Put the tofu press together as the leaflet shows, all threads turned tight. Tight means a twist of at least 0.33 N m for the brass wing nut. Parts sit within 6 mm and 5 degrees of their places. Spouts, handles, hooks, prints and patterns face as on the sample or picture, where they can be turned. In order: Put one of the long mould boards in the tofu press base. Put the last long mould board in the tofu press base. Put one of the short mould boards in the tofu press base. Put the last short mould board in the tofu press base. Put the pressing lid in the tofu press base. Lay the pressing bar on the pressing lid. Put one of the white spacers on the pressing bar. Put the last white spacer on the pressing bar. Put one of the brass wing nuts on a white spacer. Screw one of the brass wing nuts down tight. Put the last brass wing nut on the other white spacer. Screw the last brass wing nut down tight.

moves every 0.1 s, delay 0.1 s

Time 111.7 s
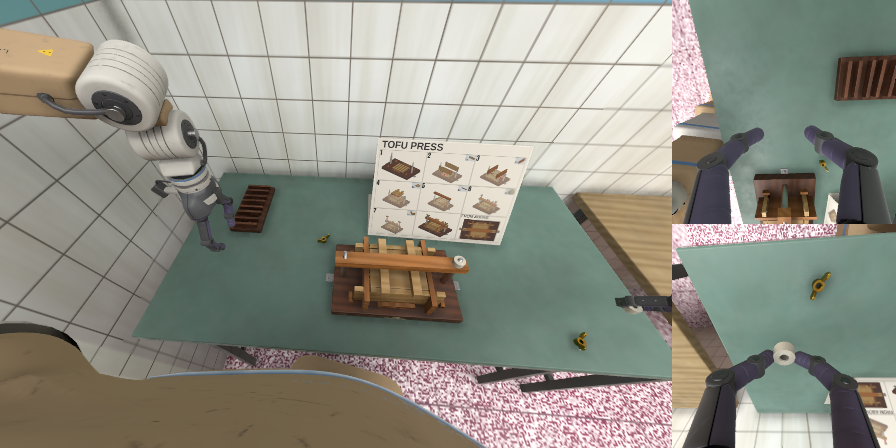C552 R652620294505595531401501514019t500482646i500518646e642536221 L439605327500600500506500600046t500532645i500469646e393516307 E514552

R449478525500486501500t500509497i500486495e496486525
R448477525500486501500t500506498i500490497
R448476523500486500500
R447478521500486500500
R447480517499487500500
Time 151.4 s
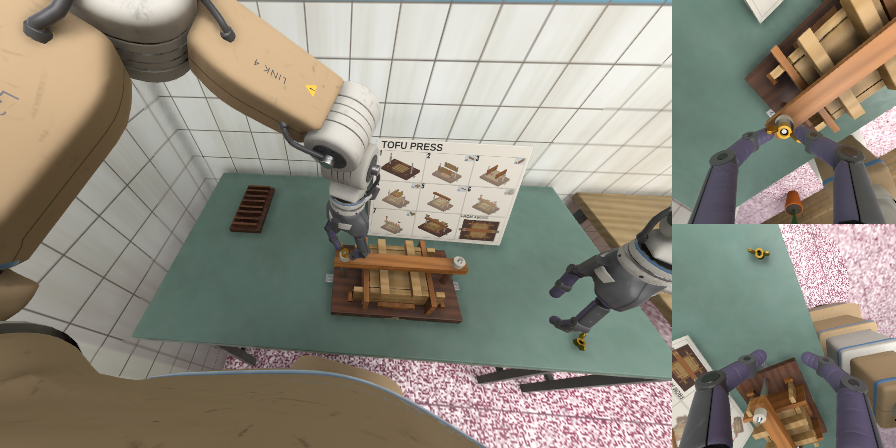C552 R599605287500600500451500413039t500472646i500528647e630515248 L505611321500600501570501429023t500520646i500481647e460507310 E514552

L498499499500529500500t500495499i500505499
L498499499500520499500
Lt500494498
L498499499500505500500i500506498
Lt500493498
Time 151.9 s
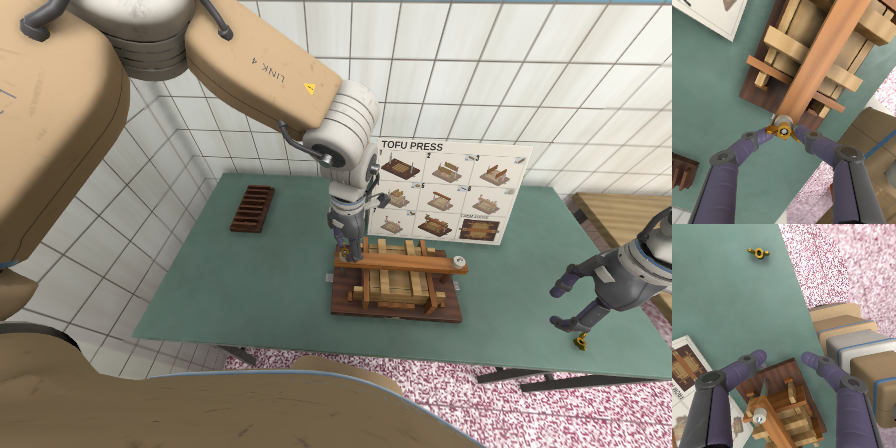C552 R599605287500600500451500413039t500472646i500528647e630515248 L505611321500600500544500410023t500520646i500480647e460507310 E514552

Rt500502500i500499500 Lt500495498i500505498
R500502499500499500500t500503499i500496499 L498499499500499500500t500500498i500499498
R502509499500496500500t500508498i500489497 L498499499500492500500t500501498i500498498
R507522498500491500500t500504499i500495499 L498493499500491500500t500502499i500497499
R512536497500486500500t500508498i500489497 L498483499500495500500t500502500i500497500
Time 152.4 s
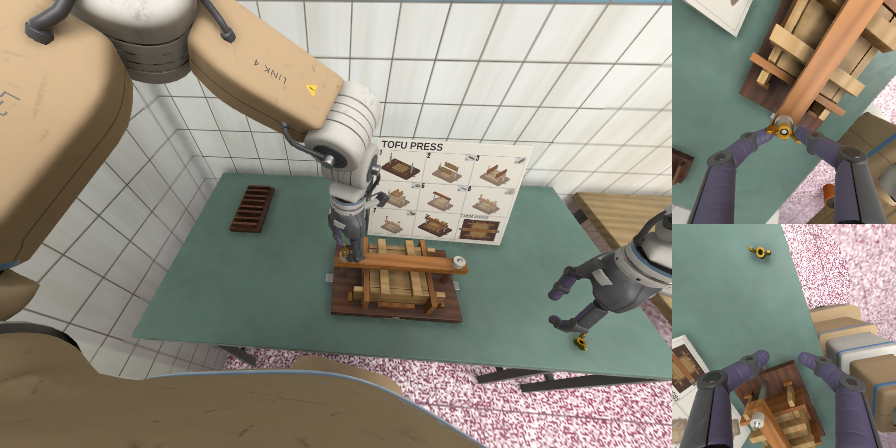C552 R600608287499600500454499411028t500477645i500522645e630516248 L505611321500600500551501414025t500521645i500480645e460508310 E514552

R516543495501482500500t500497501i500504502 L493476499500498500500t500502500i500497500
R518540495501480500500e508528496 L484474500500497500500i500498501
R519529496501479499500e508526493 L469480502500494500500t500502501i500498501
R518514496501480499500e508518489 L455490505500491500500
R518503496501480499500e506507489 L447497506500489500500
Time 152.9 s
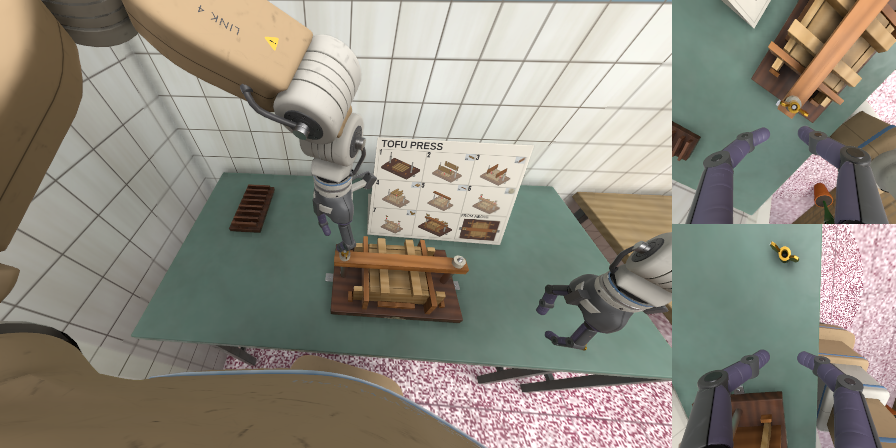C552 R609626286500600500486499401032t500475646i500524647e633528247 L496601321500600501558501419032t500525645i500476646e452500310 E514552

R518499496500480500500e504502491 L444499505500488500500
R518498496500480500500 L444499505499488500500e448506508
R518498496500480500500 L444499505499488500500e445511505
R518498496501479499500 L443500505500488501500e444515502
R518498497501480499500 L445499505500488501500e446517498
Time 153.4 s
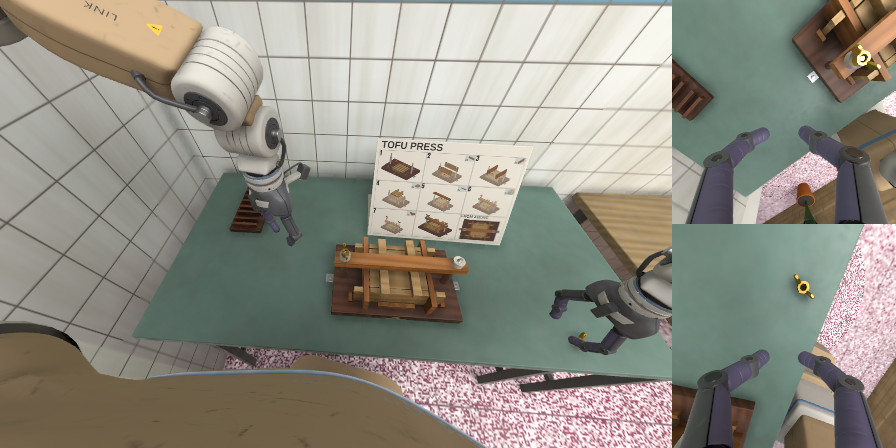C552 R619627284499600500521500402033t500475646i500524647e637530241 L469601324501600500574500433033t500525646i500475646e425501313 E514552

R518499496500480499500 L444499505500488501500e447518493
R518498497500480500500e503506493 L444499505500488501500
R518498496500479500500 L452501504500490501500
R518498495500480500500 L465504503500493501500
R519499496500480499500 L479507501500496501500
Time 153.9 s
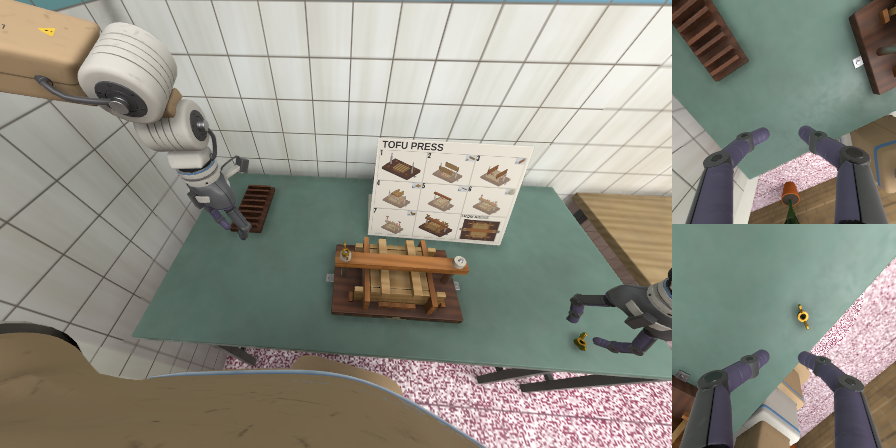C552 R629627283499600500554500416033t500475646i500524647e639532237 L443602327501600500586500448033t500525646i500475646e399508308 E514552

R519499496500480499500 L490508500
R518503496501480499500 L497506500
R517508496501481500500 L500503499e500505503
R513517496500485500500e500511503 L500500499
R507524498500491500500 L499499499500499500500
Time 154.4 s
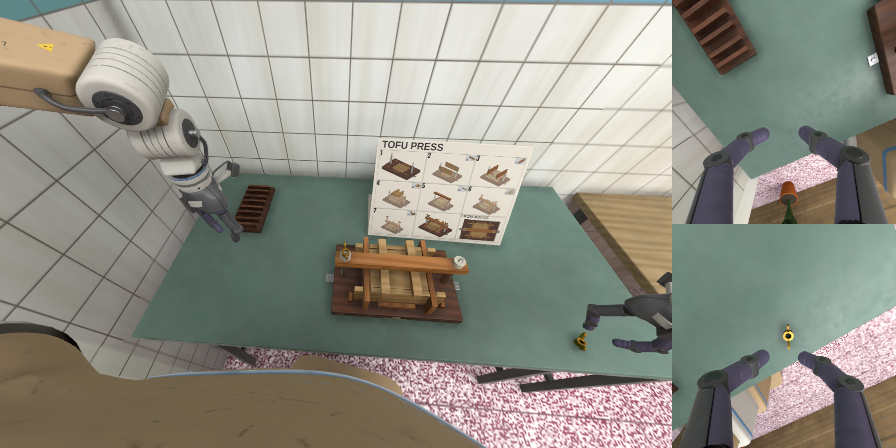C552 R639629281500600500579500439033t500475646i500524647e639532234 L439605327500600500587500451033t500525646i500475646e395511307 E514552

R502522499
R500510500
R499501499
hold
hold
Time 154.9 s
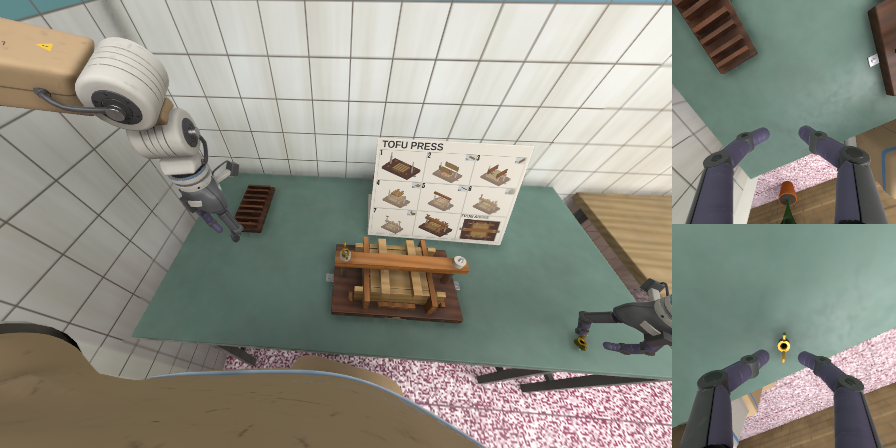C552 R640637281500600500582500443033t500475646i500524647e639536236 L439605327500600500587500451033t500525646i500475646e395512307 E514552

hold
R499501500500500499500
R499505500
R499512499
R500517499
R500517499
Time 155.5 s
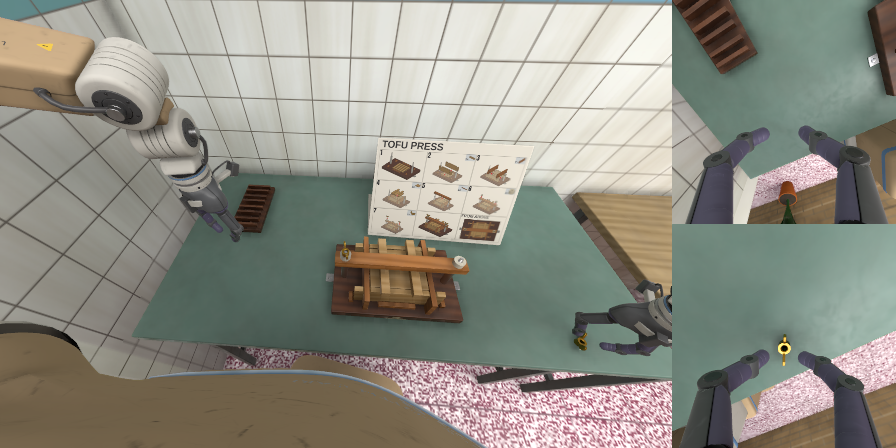C552 R640639281500600500582500443033t500475646i500524647e639538237 L439605327500600500587500451033t500525646i500475646e395512307 E514552

R499513499e498511504
R499506499e499509502
hold
hold
Rt500504500i500495500
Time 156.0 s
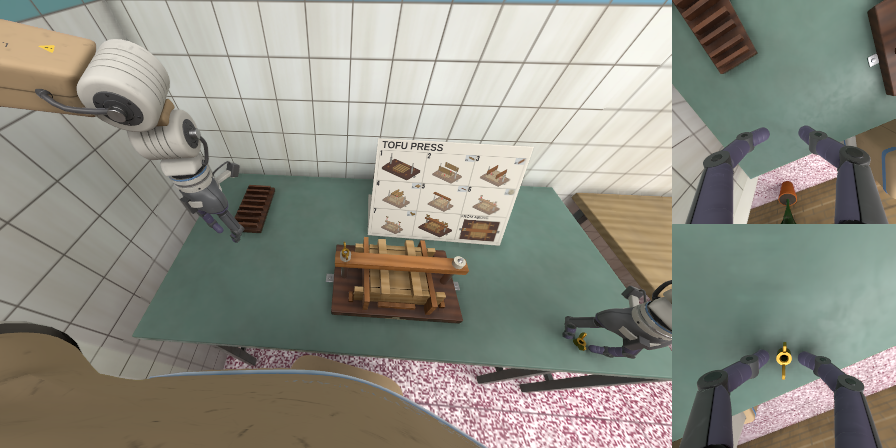C552 R640646281501600500582499443032t500475646i500524646e638542238 L439605327500600500587500451033t500525646i500475646e395512307 E514552

hold
Rt500504500
Rt500504500i500495500
Rt500504500i500495500
Rt500504500
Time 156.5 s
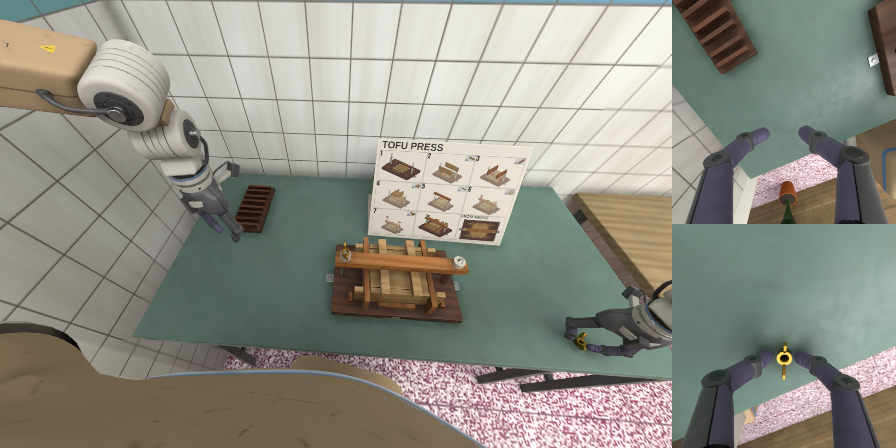C552 R640646281501600500582500443023t500479646i500519646e638542238 L439605327500600500587500451033t500525646i500475646e395512307 E514552

Rt500505500i500495500
Ri500495500
Rt500505500
Rt500501500i500499500
Rt500506497i500491496
Rt500511495i500482492
Rt500515493i500478489
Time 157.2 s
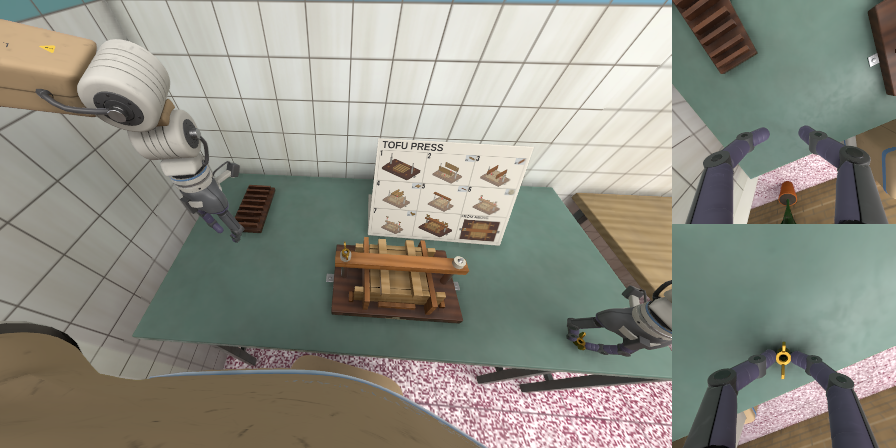C552 R640646281500600500582500443014t500483646i500515647e638542238 L439605327500600500587500451033t500525646i500475646e395512307 E514552

Rt500514494i500479490
hold
Ri500480491
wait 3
R500499499
hold
hold
R499493500500499500500
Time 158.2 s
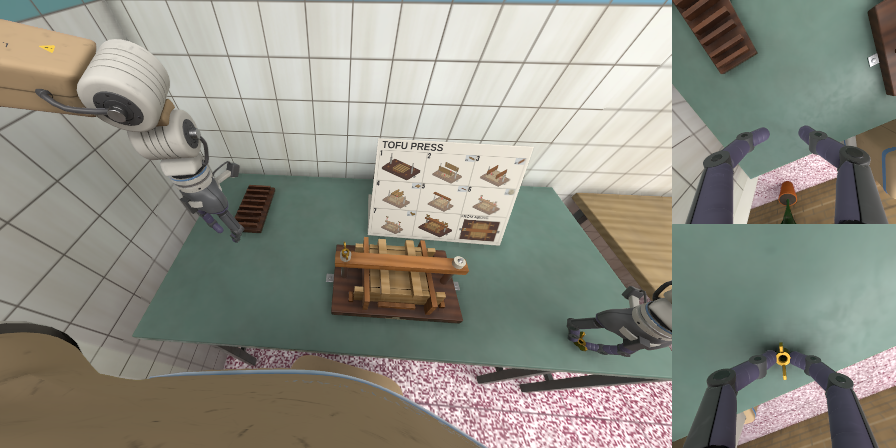C552 R640646281500600500582500443011t500485645i500513646e638542238 L439605327500600500587500451033t500525646i500475646e395512307 E514552

R497486501
R486472507500497500500
R474460512500495500500
R464454517500494500500 L499499499
R460457518499493500500
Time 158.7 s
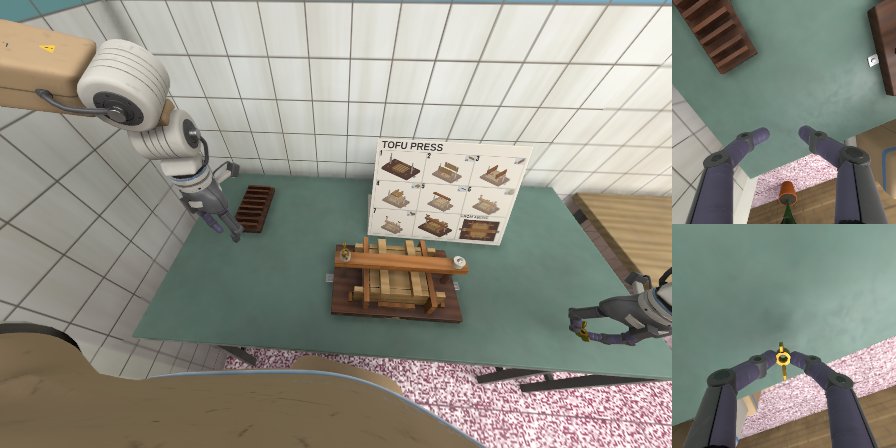C552 R633634285500600501585500448011t500485645i500513646e638538238 L439605327500600500587500451033t500525646i500475646e395512307 E514552

R459459520499493500500e489479526
R459459520500493500500e486472527
R458459520500492500500e482466528
R459461519499492500500e479469529
R456465521499492501500e475473531
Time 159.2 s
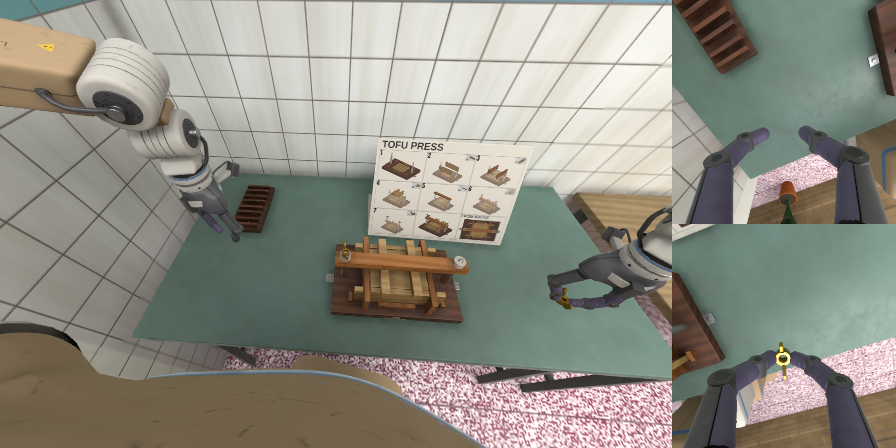C552 R613613295501600501591499459011t500485645i500513646e633525248 L439605327500600500587500451033t500525646i500475646e395512307 E514552

R452472523500491501500e470473533
R452484523500491500500e466481535
R450492524500491500500e464490537
R450498524500491501500e464498535
R453499523500491501500
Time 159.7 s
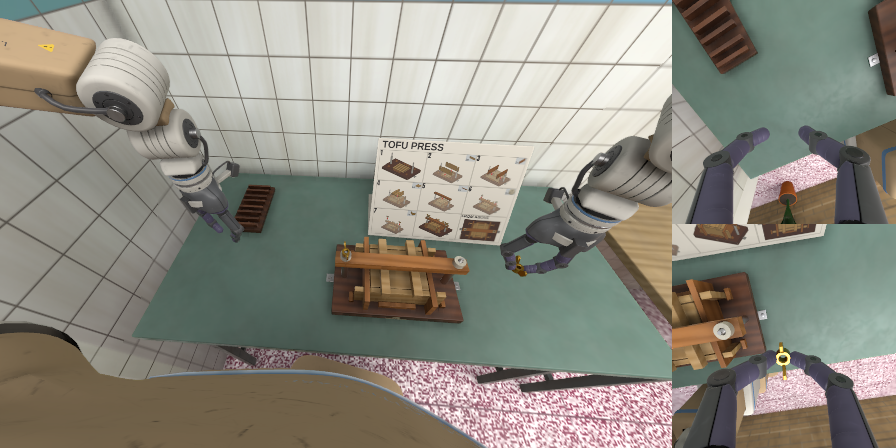C552 R588604307501600500597499474011t500485645i500513646e618514264 L439605327500600500587500451033t500525646i500475646e395512307 E514552

R457500520500492501500
R463502518500493501500
R477509511
R490515504501498500500
R499512499
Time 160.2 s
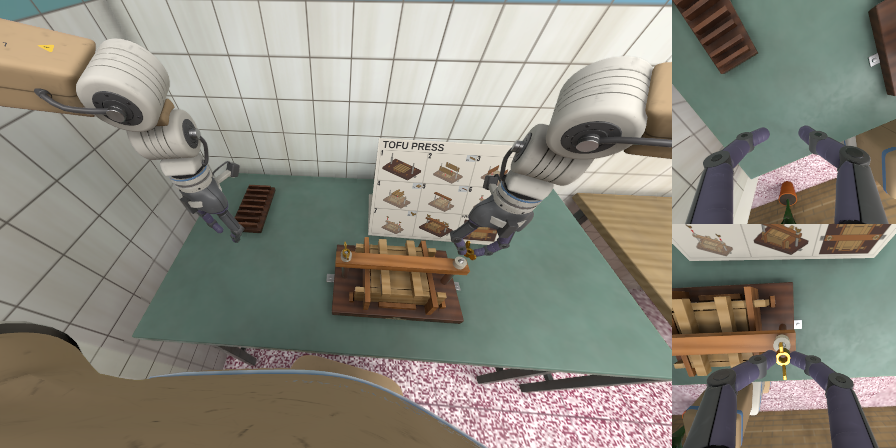C552 R571606316500600499599499485011t500485645i500513646e602515277 L440605327500600500587500451033t500525646i500475646e396512307 E514552

R501505498
hold
hold
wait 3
R502499498
hold
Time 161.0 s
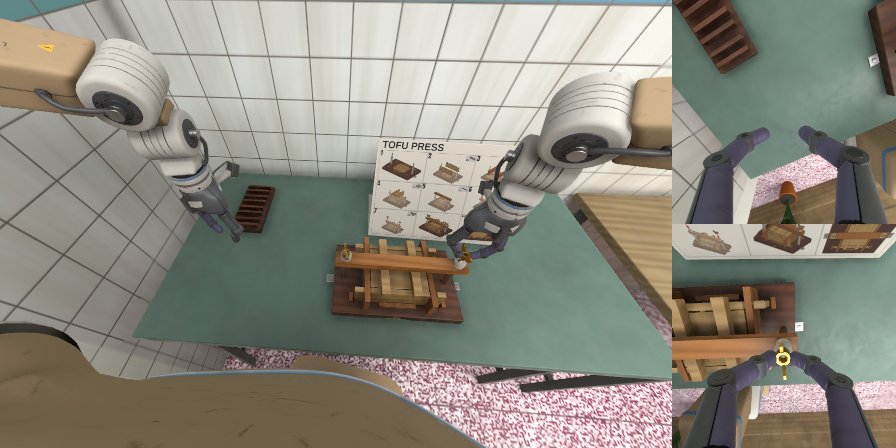C552 R571609316501600500599499485011t500485645i500513646e602517278 L439605327500600500587500451033t500525646i500475646e395512307 E514552

hold
hold
R499499498
R499500498500500501500
R499503498
R500505498
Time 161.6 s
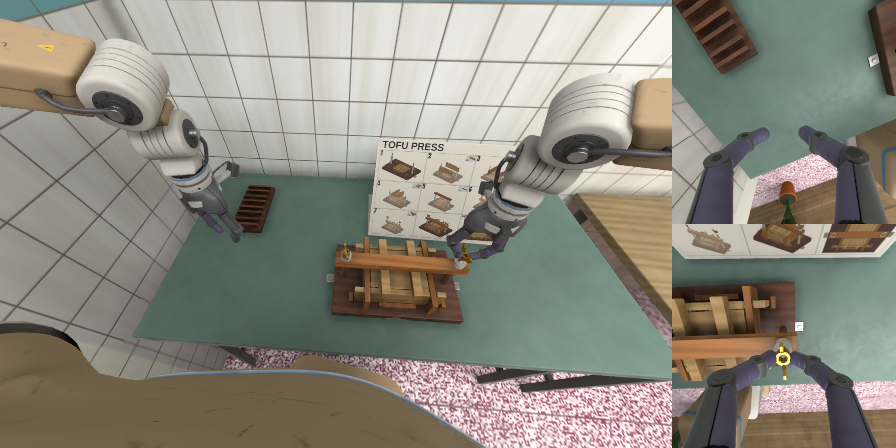C552 R571609316500600500599500485011t500485645i500513646e602517278 L439605327500600500587500451033t500525646i500475646e395512307 E514552

R501505498
R501504499500502500500
R500502499500514500500
R500500498500527500500
R500499498500539500500
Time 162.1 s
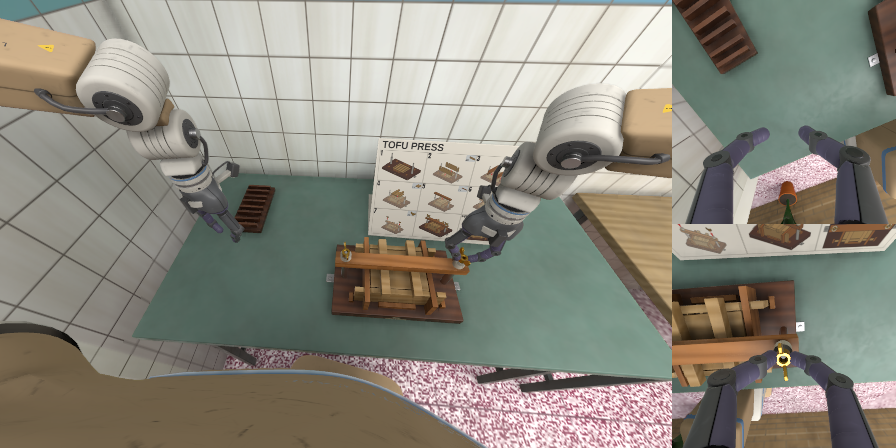C552 R571612316500600500598500478011t500485645i500513646e602519278 L439605327500600500587500451033t500525646i500475646e395512307 E514552

R500499498500547500500
R500500498500550500500e499502501
R500500498500552500500
R500499498500550500500e498500501
R500499498500551500500e498499501
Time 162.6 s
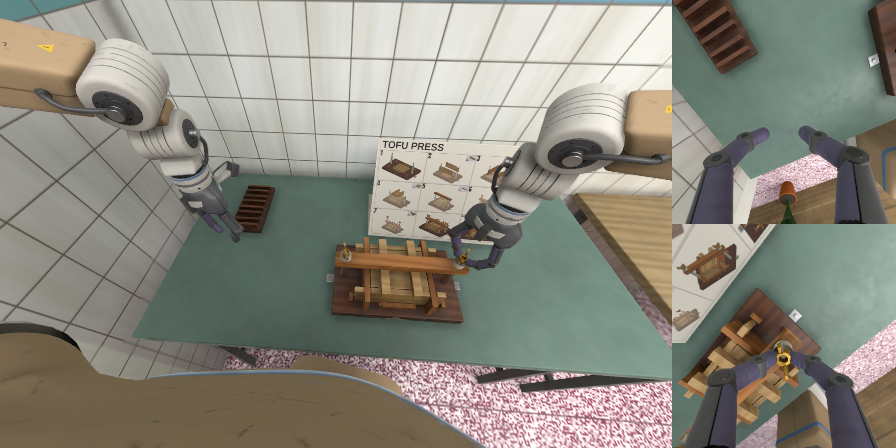C552 R571612316500600500553500415011t500485645i500513646e603521278 L439605327500600500587500451033t500525646i500475646e395512307 E514552

R500499498500550499500
R500499498500551500500e497498501
R500499498500551500500
R500499498500550500500e499502501
R500499498500551500500e498500501
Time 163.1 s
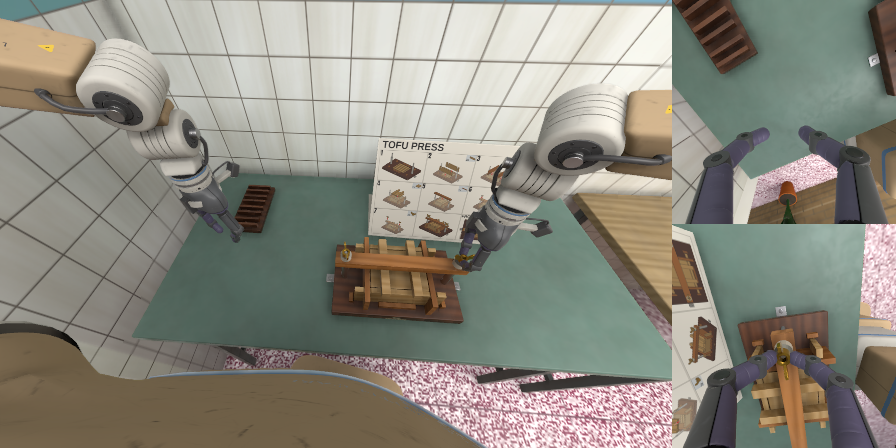C552 R570612316500600500467500406011t500485645i500513646e603521278 L439605327500600500587500451033t500525646i500475646e395512307 E514552

R500499498500550500500
R499499498500541500500e497502502
R500499498500531500500e497498501
R500499498500519500500
hold
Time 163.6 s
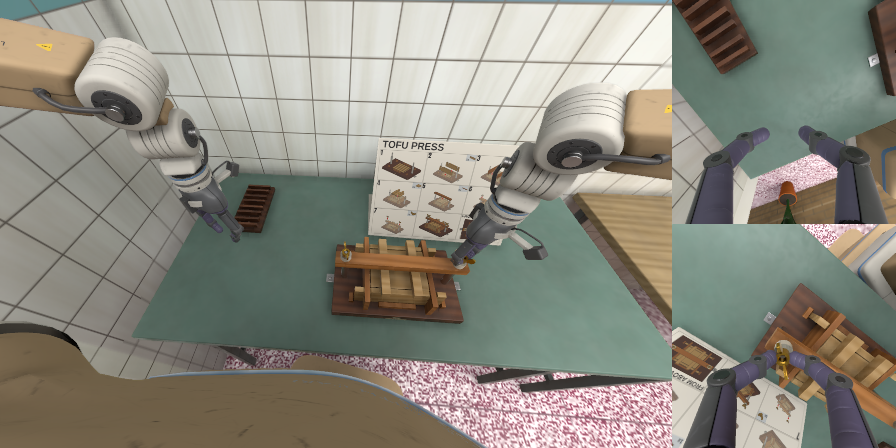C552 R570612316500600500410500456011t500485645i500512645e603520278 L439605327500600500587500451033t500525646i500475646e395512306 E514552

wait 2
Rt500507497i500490496
Rt500499500i500499500
Rt500498500i500502500
Rt500496500i500504500
Rt500490500i500513500
Rt500475500i500525500
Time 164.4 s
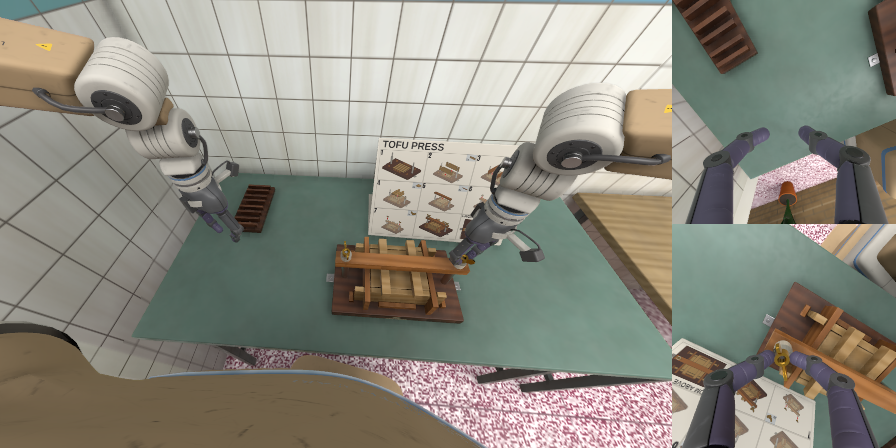C552 R570612315500600500408500461017t500481645i500515646e603520278 L439605327500600500587500451033t500525646i500475646e395512307 E514552

Rt500468501i500534501
Rt500473500i500530500
Rt500485500i500520500
hold
hold
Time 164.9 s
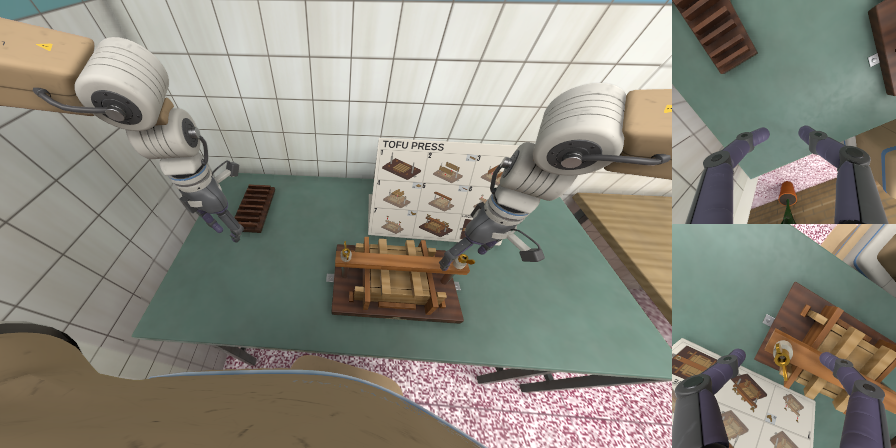C552 R570612316500600500408500461089t500446646i500552647e603520278 L439605327500600500587500451033t500525646i500475646e395512307 E514552

hold
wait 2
R498498497
R492495493
R487494488
R485496484
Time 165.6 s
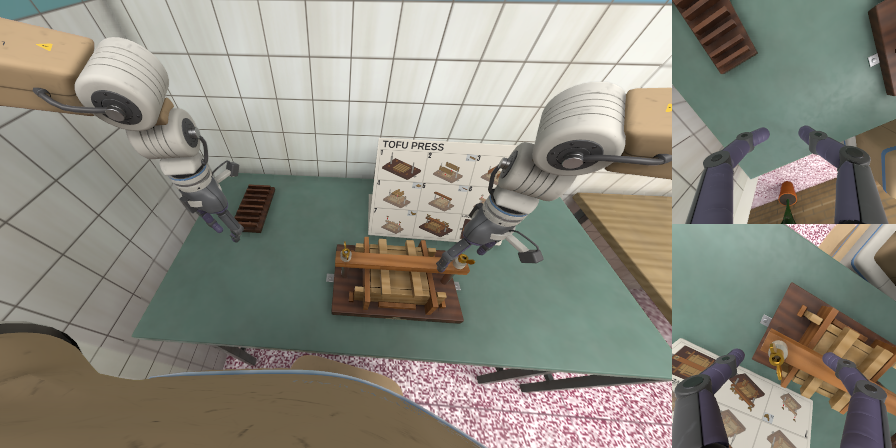C552 R568611314500600500408500461091t500446646i500554647e602520278 L439605327500600500587500451033t500525646i500475646e395512306 E514552

R485499482
R486499481
R486499483
R483499488
R480500495t500502500
